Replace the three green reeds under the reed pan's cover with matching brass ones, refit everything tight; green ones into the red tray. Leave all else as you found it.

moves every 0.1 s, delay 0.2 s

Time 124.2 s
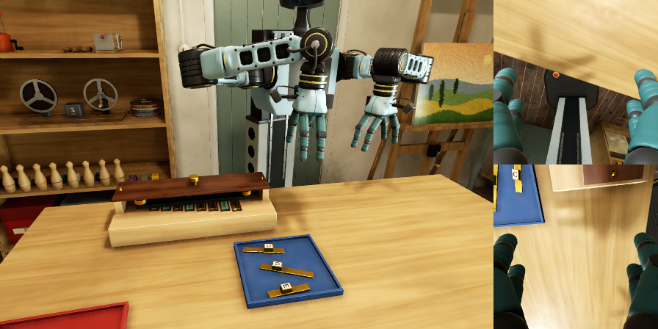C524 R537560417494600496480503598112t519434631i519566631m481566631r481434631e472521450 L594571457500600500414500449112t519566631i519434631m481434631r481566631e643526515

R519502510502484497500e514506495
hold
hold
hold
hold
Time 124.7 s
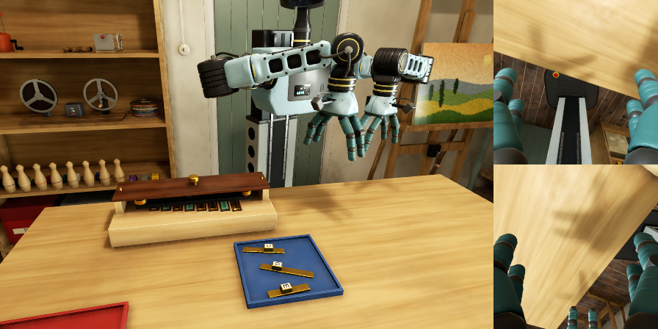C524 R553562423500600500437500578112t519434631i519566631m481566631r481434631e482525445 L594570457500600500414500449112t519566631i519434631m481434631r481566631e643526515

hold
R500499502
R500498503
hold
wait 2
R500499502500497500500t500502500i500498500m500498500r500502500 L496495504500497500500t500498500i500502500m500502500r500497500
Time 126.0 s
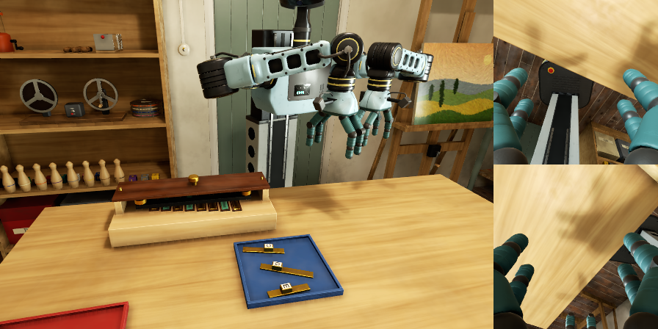C524 R553562424500600500431500572092t519446631i519554632m481554632r481446632e482525445 L589566459500600500421500439092t519554631i519446631m481446631r481554631e641524514

Rt500512500i500488500m500488500r500512500 L495495504500495501500t500489500i500511500m500511500r500489500
Rt500512500i500489500m500489500r500511500 Lt500489500i500511500m500511500r500489500
Rt500512500i500489500m500489500r500511500 Lt500489500i500511500m500511500r500489500
Rt500511500i500488500m500488500r500512500 Lt500488500i500512500m500512500r500488500
Rt500505500i500489500m500489500r500511500 L500499502t500495500i500511500m500511500r500489500
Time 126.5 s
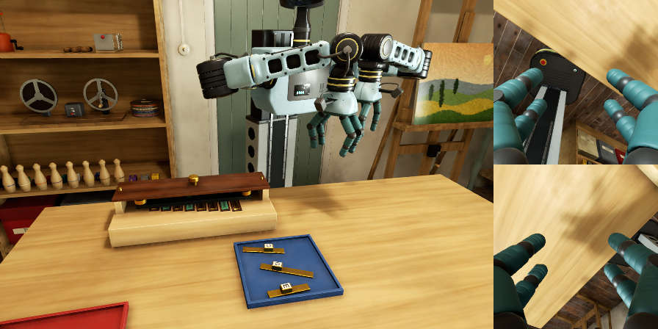C524 R553562424500600500428500570058t519465631i519538631m481538631r481462631e482525445 L584562462500600500430500428059t519536631i519461632m481461632r481539632e640522513

Rt500504500i500494500m500494500r500506500 Lt500495500i500506500m500506500r500494500
Ri500497499m500497499r500503499 Lt500497499i500503499m500503499r500497499
Rt500509498i500490497m500490497r500510497 Lt500491498i500510497m500510497r500490497 B501498497
Rt500501500i500498500m500498500r500502500 Lt500499500i500502500m500502500r500498500 B502491488
R500499501 B504482475
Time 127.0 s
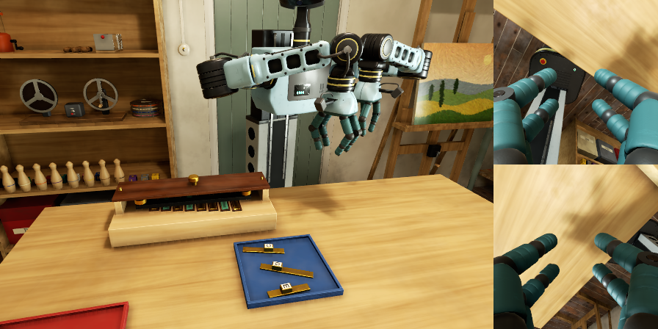C524 R553562424500600500428500570035t519475631i519526631m481526631r481474631e482525445 L584562462500600500430500428036t519525631i519474631m481474631r481526631e640522513

Ri500503501m500503501r500497501 Lr500503501 B507472461
Rt500498500 B509463449
Lt500501500i500499500m500499500 B510456439
B510451431
R499499502500500500500 B511447425
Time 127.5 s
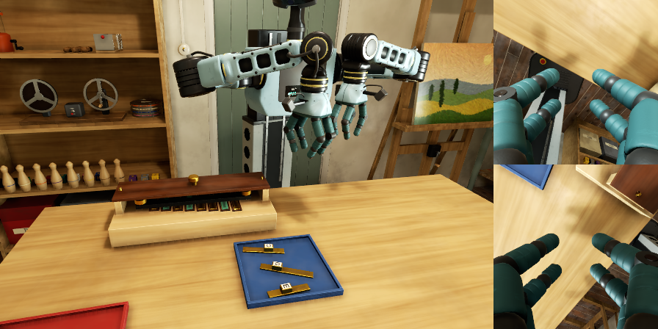C524 R532562416500600499436500577032t519476631i519524631m481524631r481476631e463525445 L567562451499600500423499436032t519524631i519476631m481476631r481524631e626522495

B511444422
B511444422
B511446425
B511449429
B510454436
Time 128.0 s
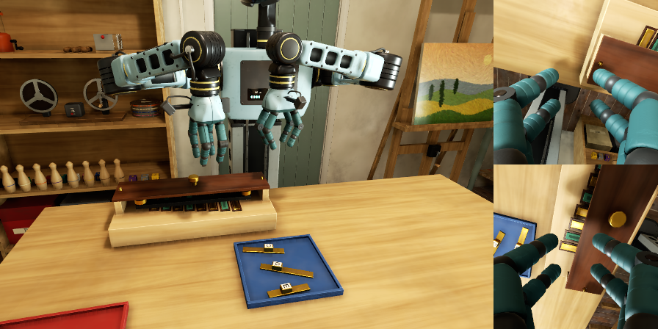C524 R472562406500600500459500591033t519475631i519524631m481524631r481476631e414525453 L515562431500600500409500459033t519525631i519475631m481475631r481524631e585522458

B508461446
B507470458
B505479470
B503489483
R503499501
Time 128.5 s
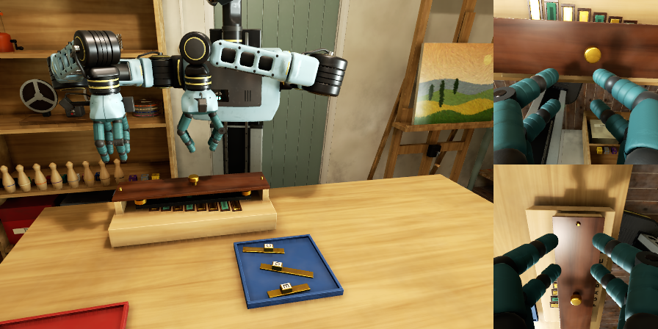C524 R423562411500600500480500598033t519475631i519524631m481524631r481476631e377525468 L470562425500600500402500480033t519525631i519475631m481475631r481524631e545522437

hold
hold
hold
hold
hold
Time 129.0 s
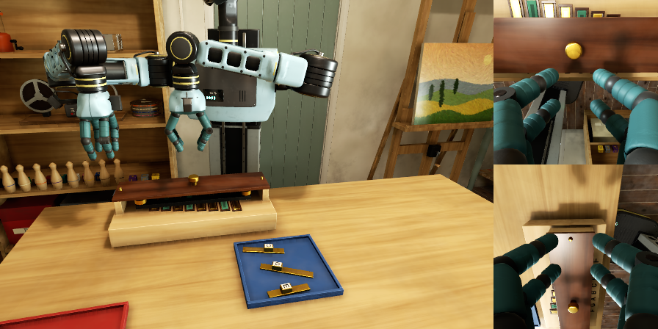C524 R418562413500600500483500598033t519475631i519524631m481524631r481476631e372525471 L466562425499600500402499482033t519525631i519475631m481475631r481524631e540522434

hold
hold
R504499499 L504504500
R505500497 L505510498
R507500495500499500500 L506514497500499500500
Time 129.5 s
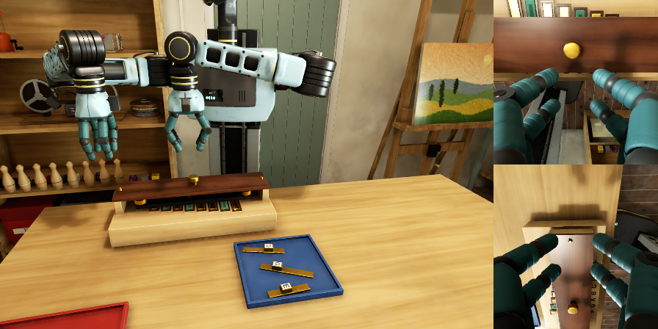C524 R417562413500600500483500598033t519475631i519524631m481524631r481476631e372525471 L465562425500600500402500483033t519525631i519475631m481475631r481524631e540522434

R508500494 L507514496
L505510498
hold
hold
L501500501
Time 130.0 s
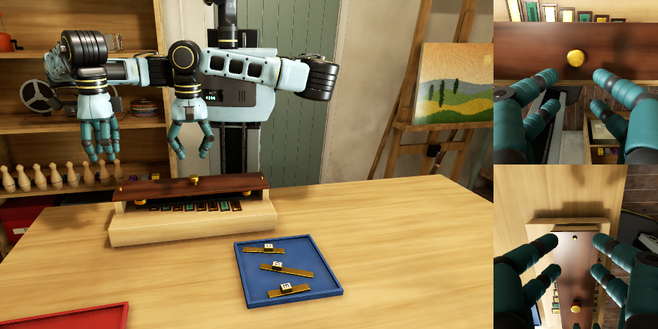C524 R420562410500600500482500598033t519475631i519524631m481524631r481476631e374525469 L467567424500600500402500482033t519525631i519475631m481475631r481524631e542525434

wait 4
L502499501
hold
hold
L502499501
hold
hold
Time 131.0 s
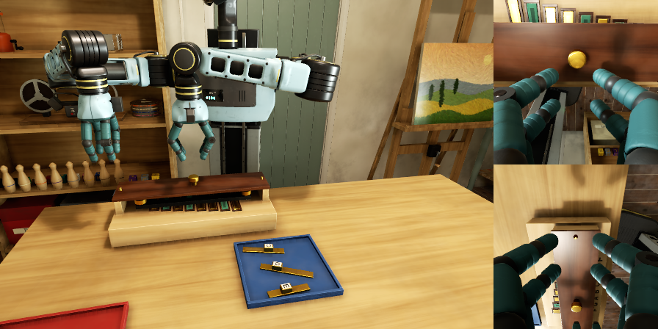C524 R420562410500600500482500598033t519475631i519524631m481524631r481476631e374525469 L467567424500600500402500482033t519525631i519475631m481475631r481524631e542525434

L501506502
L501513501
L500525501
L500532501
L500533501
L501530501
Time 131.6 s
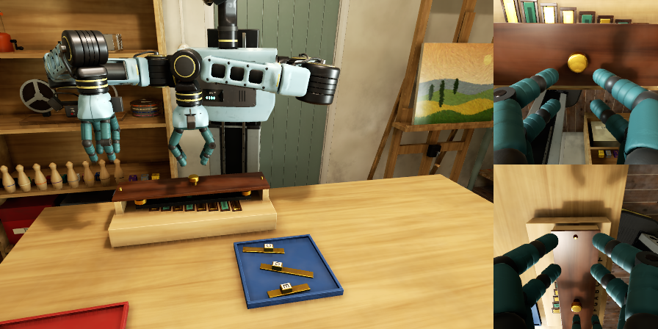C524 R420562410500600500482500598033t519475631i519524631m481524631r481476631e374525469 L467572424500600500402500482033t519525631i519475631m481475631r481524631e542526434

L501522501
L501516501
hold
hold
L501501501
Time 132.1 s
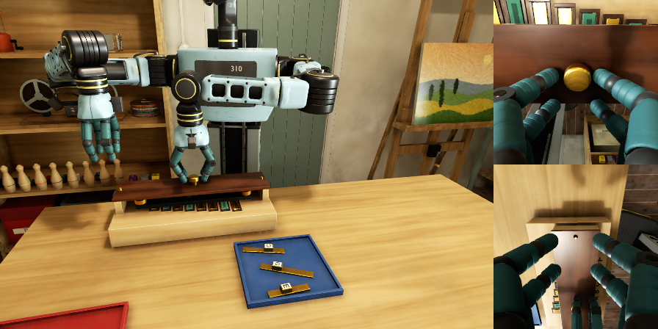C524 R420562410500600500482500598033t519475631i519524631m481524631r481476631e374525469 L467583424500600500402500482033t519525631i519475631m481475631r481524631e543532434

hold
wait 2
L501500501t500495500i500505500m500505500r500495500
hold
Lt500495500i500505500m500505500r500495500
Lt500499500i500506500m500506500r500495500
